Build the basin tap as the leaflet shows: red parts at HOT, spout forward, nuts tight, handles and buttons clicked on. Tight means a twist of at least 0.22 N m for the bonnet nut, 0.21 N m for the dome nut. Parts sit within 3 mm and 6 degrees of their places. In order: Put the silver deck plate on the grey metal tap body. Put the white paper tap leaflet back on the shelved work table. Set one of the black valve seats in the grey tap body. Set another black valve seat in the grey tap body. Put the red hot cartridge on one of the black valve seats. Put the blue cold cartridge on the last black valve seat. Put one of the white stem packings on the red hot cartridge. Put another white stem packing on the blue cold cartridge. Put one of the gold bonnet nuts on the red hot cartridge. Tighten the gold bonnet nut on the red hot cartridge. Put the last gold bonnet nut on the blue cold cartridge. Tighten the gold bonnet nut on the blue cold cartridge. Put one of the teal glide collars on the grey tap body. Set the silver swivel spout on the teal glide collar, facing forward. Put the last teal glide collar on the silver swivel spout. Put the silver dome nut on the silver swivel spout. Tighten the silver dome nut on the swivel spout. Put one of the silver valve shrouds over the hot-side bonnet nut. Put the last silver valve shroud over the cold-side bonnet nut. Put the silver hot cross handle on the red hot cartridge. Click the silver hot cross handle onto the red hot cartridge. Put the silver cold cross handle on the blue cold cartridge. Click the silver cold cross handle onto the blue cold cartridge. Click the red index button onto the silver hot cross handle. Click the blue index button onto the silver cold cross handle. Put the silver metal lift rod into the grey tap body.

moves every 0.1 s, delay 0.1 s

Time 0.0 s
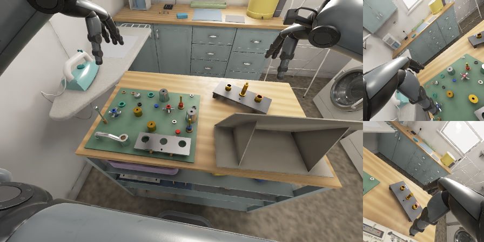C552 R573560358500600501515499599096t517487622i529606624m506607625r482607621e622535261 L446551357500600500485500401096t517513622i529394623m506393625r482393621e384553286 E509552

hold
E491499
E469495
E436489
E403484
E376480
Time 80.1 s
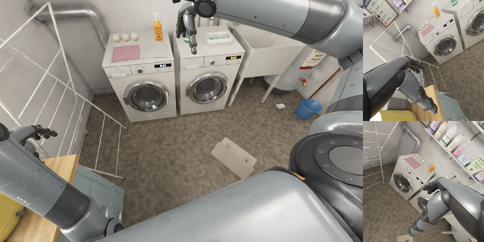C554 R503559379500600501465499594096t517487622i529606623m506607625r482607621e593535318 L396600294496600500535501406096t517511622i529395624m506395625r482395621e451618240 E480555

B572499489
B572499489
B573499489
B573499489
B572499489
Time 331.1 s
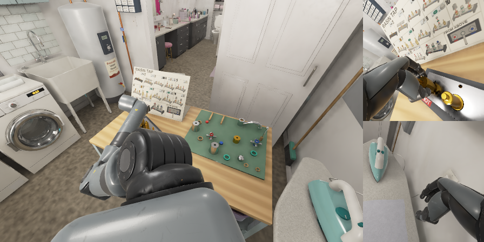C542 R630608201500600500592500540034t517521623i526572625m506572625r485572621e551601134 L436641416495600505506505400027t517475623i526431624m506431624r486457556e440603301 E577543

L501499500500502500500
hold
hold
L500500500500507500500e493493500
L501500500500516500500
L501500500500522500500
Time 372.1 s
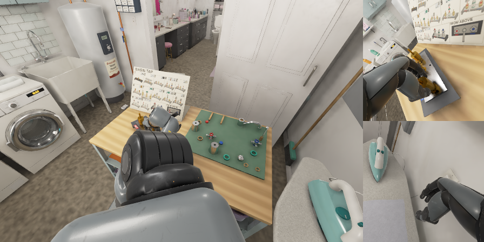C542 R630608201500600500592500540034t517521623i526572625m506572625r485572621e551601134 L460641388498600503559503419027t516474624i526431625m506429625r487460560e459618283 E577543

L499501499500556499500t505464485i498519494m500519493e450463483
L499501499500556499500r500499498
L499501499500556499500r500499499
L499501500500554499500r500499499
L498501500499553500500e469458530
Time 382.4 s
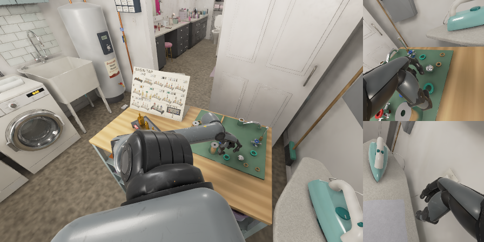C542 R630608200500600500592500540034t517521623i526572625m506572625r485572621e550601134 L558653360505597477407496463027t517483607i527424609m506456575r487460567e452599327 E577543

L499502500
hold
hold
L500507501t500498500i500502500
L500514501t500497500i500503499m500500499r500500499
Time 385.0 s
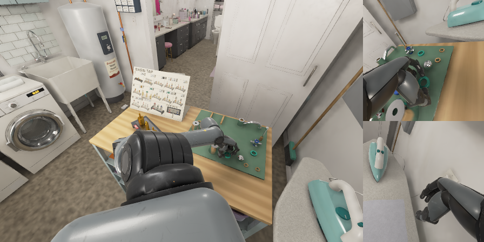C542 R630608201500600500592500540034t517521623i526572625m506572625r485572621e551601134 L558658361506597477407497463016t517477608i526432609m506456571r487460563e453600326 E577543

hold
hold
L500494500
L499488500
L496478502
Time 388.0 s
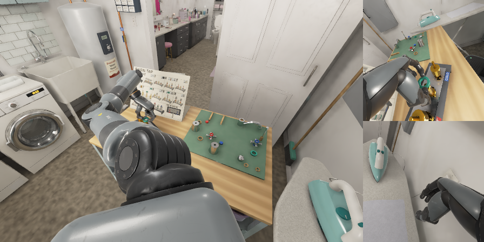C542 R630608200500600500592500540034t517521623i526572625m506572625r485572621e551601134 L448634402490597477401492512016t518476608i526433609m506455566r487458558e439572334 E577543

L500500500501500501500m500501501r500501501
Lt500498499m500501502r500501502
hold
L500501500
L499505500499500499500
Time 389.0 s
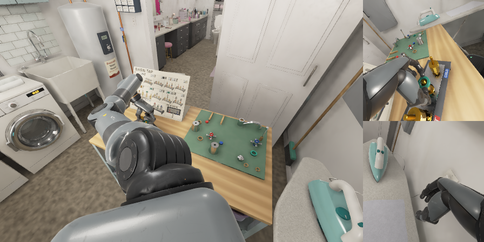C542 R630608200500600500592500540034t517521623i526572625m506572625r485572621e551601134 L447639402491597477401493512015t518476608i526432609m506456568r487459560e442574336 E577543

L501515500
L500521500i500503499m500500501r500500501
L500526500
L500523500
L500517499
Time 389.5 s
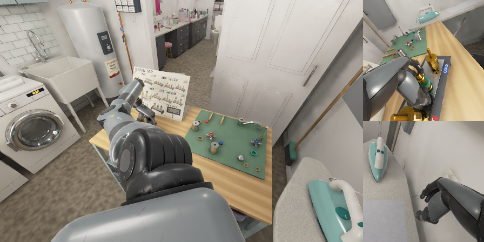C542 R630608200500600500592500540034t517521623i526572625m506572625r485572621e551601134 L447648403491597477401493512014t518475607i526433609m506456568r487459561e447577338 E577543

L500512499
L500507499
Lt500498500i500504499m500500499r500500499
hold
Lt500497499i500505498m500500498r500499498
Lt500498500i500504499
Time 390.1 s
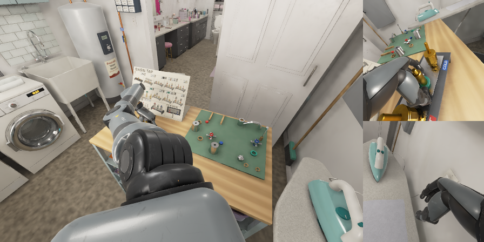C542 R630608201500600500592500540034t517521623i526572625m506572625r485572621e551601134 L447652403490597477401493512014t518475607i526433609m506456567r487458560e450579340 E577543

Lt500499500i500501500m500499500r500500501
Lt500501500i500499500m500500501
Lt500502500i500498500
Lt500503500i500498500
Lt500503501i500498500
Lt500506500i501494500m500500501
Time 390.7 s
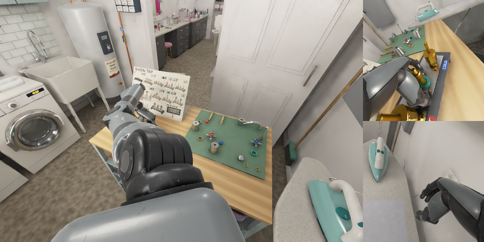C542 R630608200500600500592500540034t517521623i526572625m506572625r485572621e551601134 L447652402490597477401493512018t518478607i526431609m506456568r487459561e450579340 E577543

Lt500506500i501493499m500500504r500501503
Lm500500505r500501504
Lm500500505r500501504
Lr500500503
Lm500500502r500500502
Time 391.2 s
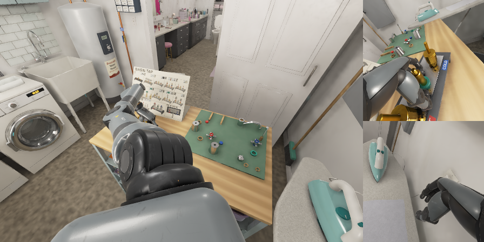C542 R630608200500600500592500540034t517521623i526572625m506572625r485572621e551601134 L447652402491597477401493512027t518484607i527424609m506456573r487460565e450579340 E577543

L500499500
L500495500
L500489500
L499478500
L499468500
L499461500
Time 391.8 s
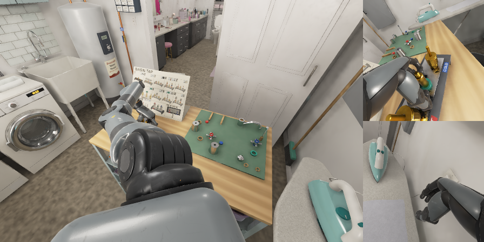C542 R630608200500600500592500540034t517521623i526572625m506572625r485572621e551601134 L447647402490597477401493512027t518484607i527423608m506456574r487460567e446578338 E577543

L499461500
L500470500
L500482500e494490499
L500492500
hold
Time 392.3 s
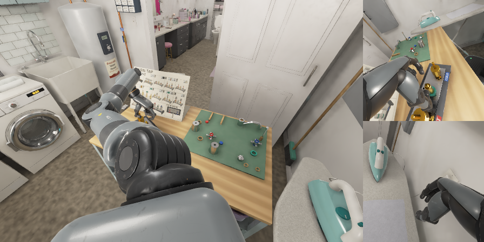C542 R630608201500600500592500540034t517521623i526572625m506572625r485572621e551601134 L447630402490597477401493512027t518484607i527423608m506456574r487460567e439571334 E577543

L500500500
hold
B500500499
B500500491
B500500476
R500500499 L501500500 B500500458
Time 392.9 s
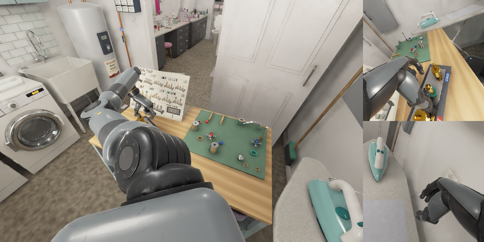C542 R630608200500600500592500540034t517521623i526572625m506572625r485572621e551601134 L447630402491597477401493512027t518484607i527423608m506456574r487460567e439571334 E577543

L502499500 B500500444
R501501498 L503499500 B500500435
R500500498 B500500431
B500500431
B500500437
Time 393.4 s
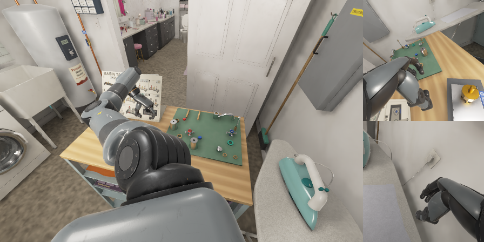C542 R630608200500600500592500540034t517521623i526572625m506572625r485572621e550601134 L448630403491597477401493512027t518484607i527423608m506456574r487460567e439571335 E577543

R500500500 B500500446
B501500461
R500500501 L499500499 B501500477
R500500502 L498500500
L497500500
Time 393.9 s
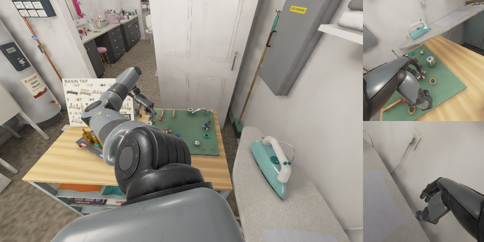C542 R630608200500600500592500540034t517521623i526572625m506572625r485572621e550601134 L448630403490597477401493513027t518484607i527423608m506456574r487460567e439571335 E577543

R499499501
hold
hold
hold
Lt500500501i500500502m500500501
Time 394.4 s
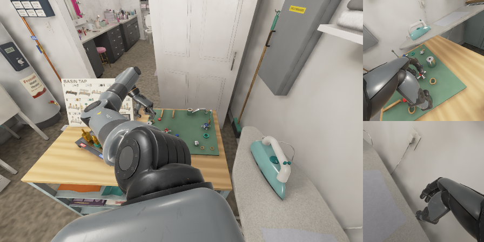C542 R630608200500600500592500540034t517521623i526572625m506572625r485572621e551601134 L447630402491597477401493512027t518484607i527423608m506456574r487460567e439571334 E577543

Lt499503506i500495508m500499508
Lt499511513i501484515m500493527
Lt499523514i502475513m500467545
Lt500525509m500443541
Lm500451524
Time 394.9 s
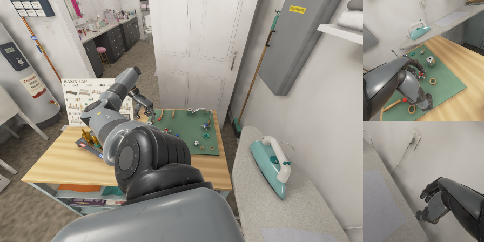C542 R630608200500600500592500540034t517521623i526572625m506572625r485572621e551601134 L447630402491597477401493512049t516494620i528407623m506450602r487460567e439571334 E577543

Lt501508499i500495499m500468504
Lt500503499m500485499
Lm500491499
hold
hold
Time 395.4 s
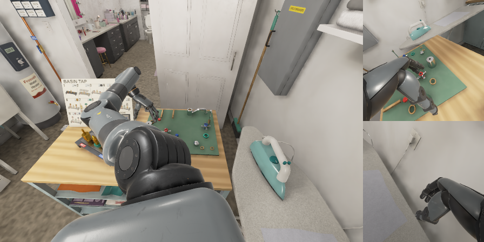C542 R630608200500600500592500540034t517521623i526572625m506572625r485572621e551601134 L447630402491597477401493512096t517513622i529394623m506395625r487460567e439571334 E577543

hold
L503500503500496500500t500488502i499505501m500506500
L508500506501490501500t500483502i499511501m500512500
L515501511501483502500t500483501i499511501m500512500
L520502515502476503500t500488500i499512500m500512500
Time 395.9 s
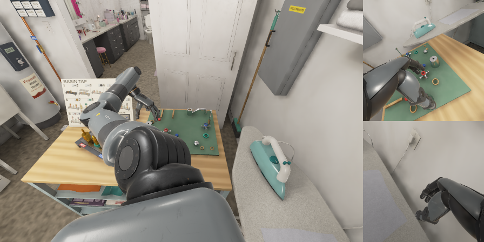C542 R630608200500600500592500540034t517521623i526572625m506572625r485572621e551601134 L450630404492597477400492502082t517500624i528402625m506401624r487460567e438571334 E577543

L524502518502472503500t500489500i499512500m500512500
L525501519502470503500t500491500i499512500m500512500
L527502520503469503500t500493500i499511500m500512500
L526503519503469503500t500493500i500499500m500499500r500500499e494509488
L526502519503469503500t500499500i500501500m500501500r500500501e498513490
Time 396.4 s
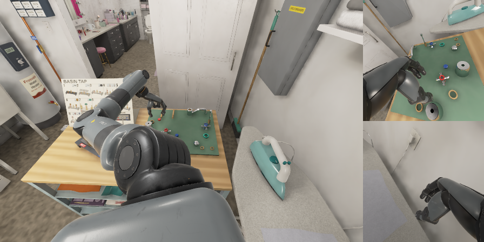C542 R630608200500600500592500540034t517521623i526572625m506572625r485572621e551601134 L464631415499598479414488451051t517486624i527419625m506419625r487460567e435575328 E577543

L526502519503469504500t500501500i500501500m500501500r500500501e500511493
L527502519503469504500t500498500i500506500m500506500r500500499
L527502519503469504500t500501500i500504500m500504500r500500499
L527502520503469504500t500496500i500501500m500501500
L527502520504469504500t500501500i500501500m500501500r500500501
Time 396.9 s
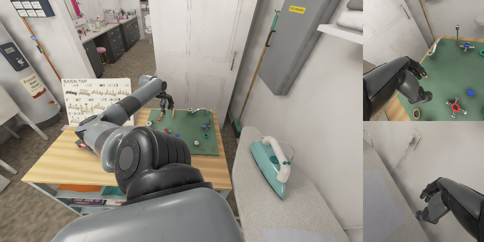C542 R630608200500600500592500540034t517521623i526572625m506572625r485572621e551601134 L478632425503599485455488411046t517484624i526422625m506421625r487460566e435578327 E577543

L527503520504469504500i500500499
L528502519503468504500i500501500
L528502519503469504500i500499500
L528502519503469504500
L528502519503469504500
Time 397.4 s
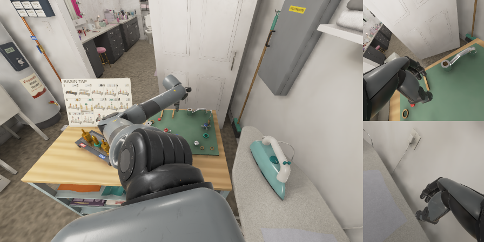C542 R630608200500600500592500540034t517521623i526572625m506572625r485572621e551601134 L493633436505600493512492401047t517485624i526422625m506422625r487460567e446583335 E577543

L528502519503469504500
L529501519503469505500
L529501519503469505500
L527501518503471504500
L524502516503474504500
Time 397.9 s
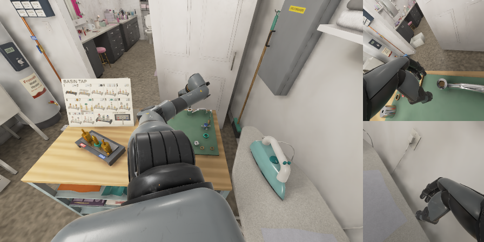C542 R630608200500600500592500540034t517521623i526572625m506572625r485572621e551601134 L508635446501600500564499423047t517485624i526421625m506422625r487460567e473585348 E577543

L515505510502483503500
L507508504
L501507500
hold
hold
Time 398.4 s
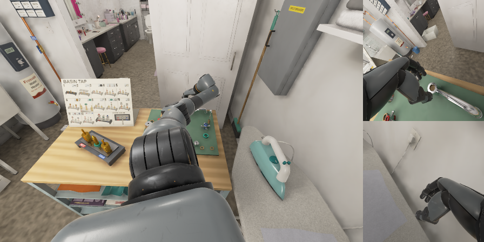C542 R630608200500600500592500540034t517521623i526572625m506572625r485572621e550601134 L513638450498600502578503438047t517485624i526421625m506422625r487460567e494583352 E577543

hold
hold
Le504504498
L500501500e509508496
Le511509495
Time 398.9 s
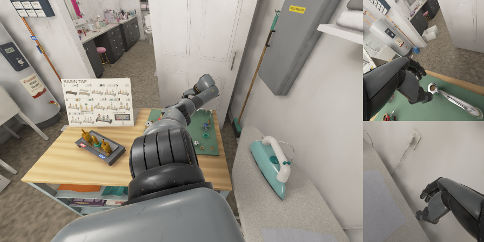C542 R630608200500600500592500540034t517521623i526572625m506572625r485572621e551601134 L513638451498600502578503438047t517485624i526421625m506422625r487460567e494584351 E577543

L501501499e511508495
Le507505496
hold
hold
hold
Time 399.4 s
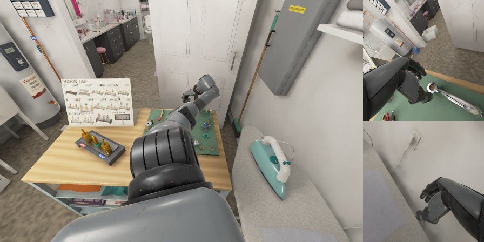C542 R630608200500600500592500540034t517521623i526572625m506572625r485572621e551601134 L513638450498600502578503438047t517485624i526421625m506422625r487460567e499587350 E577543

L499504501t500499500i500501500m500501500
L499509501t500494500i500503500m500503500r500500498
L498516501501500500500t500498500i500502500m500501500r500501500
L498521501t500497500m500502500r500500499
L499522500t500501500m500499500r500500501
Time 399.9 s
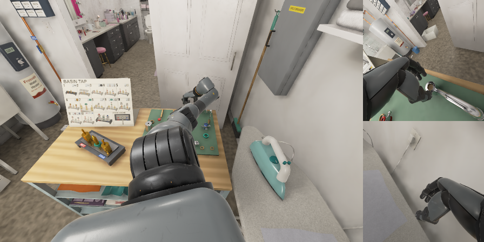C542 R630608200500600500592500540034t517521623i526572625m506572625r485572621e551601134 L512643451498600503578503438042t517482624i526423625m506424625r487460566e500588349 E577543

L500519500
L500514500m500499500
L500508500
hold
L500501500
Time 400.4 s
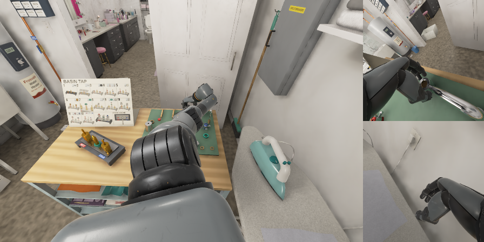C542 R630608200500600500592500540034t517521623i526572625m506572625r485572621e550601134 L512651451498600503578503438043t517483624i526423625m506423625r487460567e505587349 E577543

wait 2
Lt500497500i500503500m500503500
Lt500495500i500505500m500505500
Lt500495500m500505500
Lt500495500i500505500m500505500
Lt500495500i500505500m500505500
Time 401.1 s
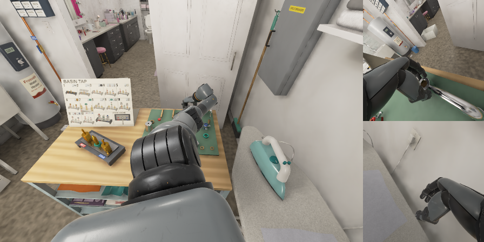C542 R630608200500600500592500540034t517521623i526572625m506572625r485572621e551601134 L512651451498600503578503438035t517479624i526427625m506427625r487460567e505587349 E577543

Lt500500499i500505500m500505500
Lt500501500i500505500m500505500
Lt500493499i500503500m500503499
Lt502477494i499508497m500508496r500500498
Lt504464487i499514495m500514493r500500497
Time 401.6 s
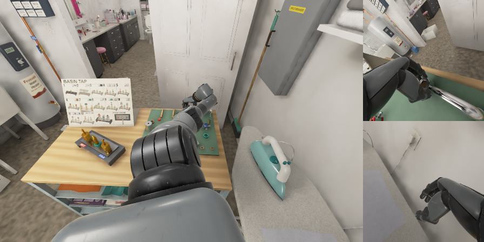C542 R630608200500600500592500540034t517521623i526572625m506572625r485572621e551601134 L512651451498600503578503438030t517478624i525432625m506432625r487460567e505587349 E577543

Lt504462485i499517494m500516493
L499496500m500517493r500500497
L499491500r500500497
L499483500
L499478500r500500497
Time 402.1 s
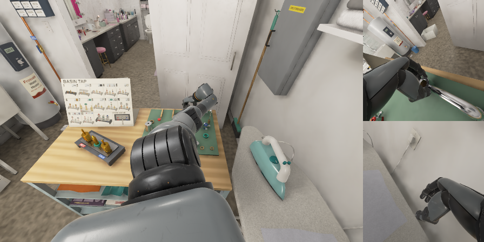C542 R630608200500600500592500540034t517521623i526572625m506572625r485572621e550601134 L512651451498600503578503438025t517474623i525433624m506432624r487460563e504588348 E577543

L499474500
L498475500
L499481500r500499497
L500488500
hold
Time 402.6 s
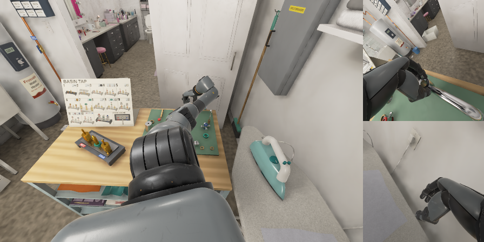C542 R630608200500600500592500540034t517521623i526572625m506572625r485572621e551601134 L512639451498600503578504438025t516474623i525433624m506432624r487459559e499588349 E577543

hold
Lr500499499
hold
L500498500
L500495500
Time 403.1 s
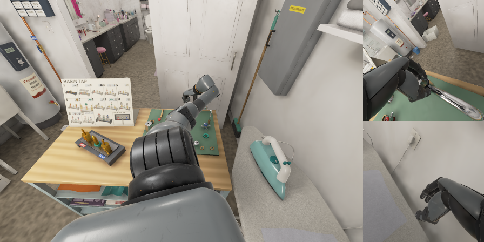C542 R630608200500600500592500540034t517521623i526572625m506572625r485572621e551601134 L512638451498600503578504438025t516474623i525433624m506432624r487458557e498587349 E577543

L500490500
L499481499
L499473498
L500467493
L500468489500502499500
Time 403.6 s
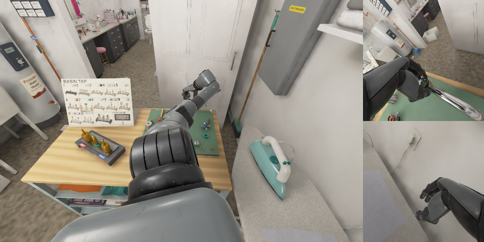C542 R630608200500600500592500540034t517521623i526572625m506572625r485572621e551601134 L512629450498600503578504438025t516474623i525433624m506432624r486458556e496587350 E577543

L500477488499509499500
L500486490499516500500
L500491490499520500500
L500493489499520500500
L500494488499520500500e473505492
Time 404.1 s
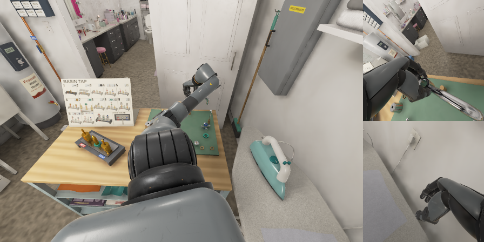C542 R630608200500600500592500540034t517521623i526572625m506572625r485572621e551601134 L512620444498600503561504421025t516474623i525433624m506432624r486458556e484590347 E577543

L500495488499520500500
L500496487499520499500
L500497487499520499500
L501497488499520500500
L501498488498520500500
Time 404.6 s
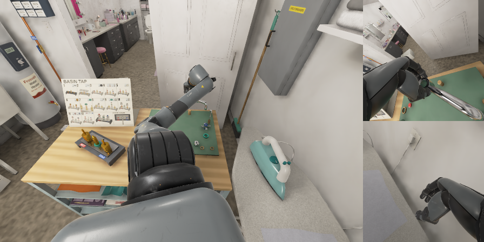C542 R630608200500600500592500540034t517521623i526572625m506572625r485572621e551601134 L513618438498600502531503405025t516474623i525433624m506432624r486458556e471594342 E577543

L501498487498520499500
L500498487499519499500
L500497487499520500500e481498492
L501497487499520500500e482497493
L501497487499520499500e485497493
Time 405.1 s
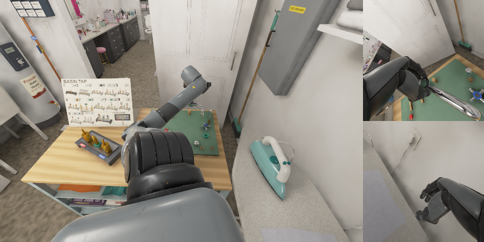C542 R630608200500600500592500540034t517521623i526572625m506572625r485572621e551601134 L513618431497600501493501400025t516474623i525433624m506432624r486458556e461594337 E577543

L501498487499520499500t506464485r500499500
L501497487499520500500
L501498487498520500500
L500498488498520499500
L501497489498520499500
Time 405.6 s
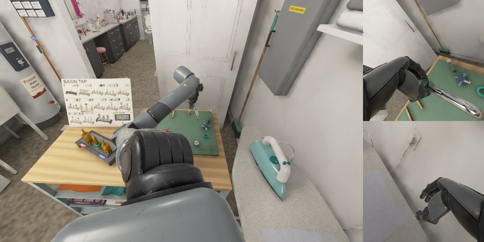C542 R630608200500600500592500540034t517521623i526572625m506572625r485572621e550601134 L514617424496600500453499412025t517474623i525433624m506432624r486457556e454593333 E577543

L501497489498520499500
L501497489498520499500
L500498488498520499500
L500497489498520499500
L501497489498520499500
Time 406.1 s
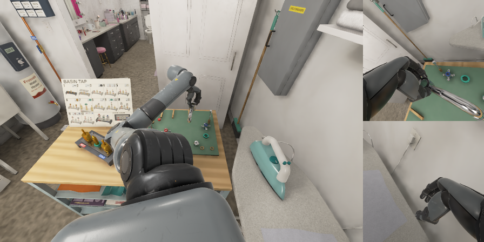C542 R630608200500600500592500540034t517521623i526572625m506572625r485572621e550601134 L514616418497600499426497432025t517474623i525433624m506432624r486457556e450591332 E577543

L501497489498520500500
L501498489498520500500
L501497489498520499500
L501497489498519499500
L501498489498520500500
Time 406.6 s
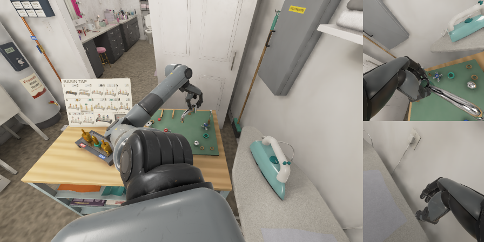C542 R630608200500600500592500540034t517521623i526572625m506572625r485572621e550601134 L515616412497600497405496468025t517474623i525433624m506432624r486457556e450589334 E577543

L501498489498520500500
L501497489498520500500
L501497489498519500500
L501497489498519499500e503492508
L501498490498518499500
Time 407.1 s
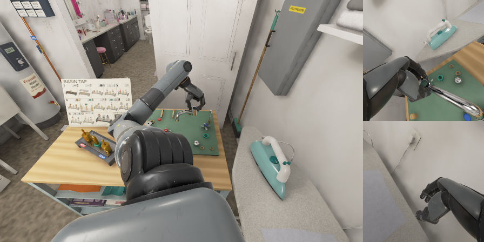C542 R630608200500600500592500540034t517521623i526572625m506572625r485572621e550601134 L516615406495600496400496505025t517474623i525433624m506432624r486457556e452586337 E577543

L500498491499516500500t503464485i499517494
L500498493499512500500
L500498495499508501500
hold
hold
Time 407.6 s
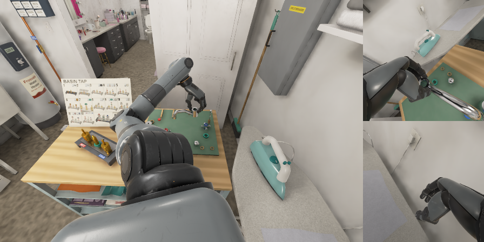C542 R630607200500600500592500540034t517521623i526572625m506572625r485572621e551601134 L516614402494600495404496528025t516474623i525433624m506432624r486457556e453583340 E577543

hold
B500500503
B501500510
B502500521
R500500501 B503500534
B503500545
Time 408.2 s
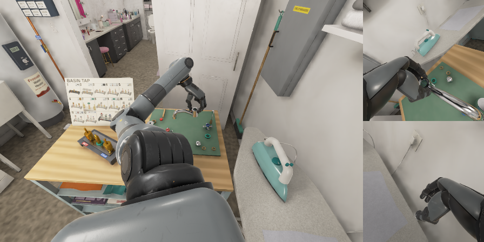C542 R630608200500600500592500540034t517521623i526572625m506572625r485572621e551601134 L516614402494600495404496528025t516474623i525433624m506432624r486457556e454583340 E577543

L498500501 B504500553
B505500560
R500500500 B506500567
B506500573
R500500501 L499499499 B506501576
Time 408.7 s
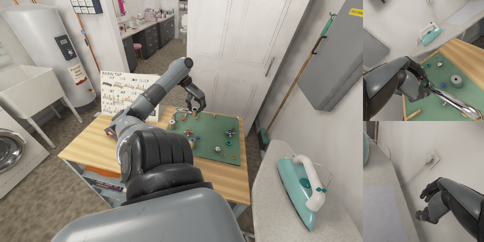C542 R630608201500600500592500540034t517521623i526572625m506572625r485572621e551601134 L515615402494600495404496528025t516474623i525433624m506432624r486457556e454583340 E577543

B507501579
L499499500 B507501580
B506501579
Lt506464485m500517494 B506501576
B506501572
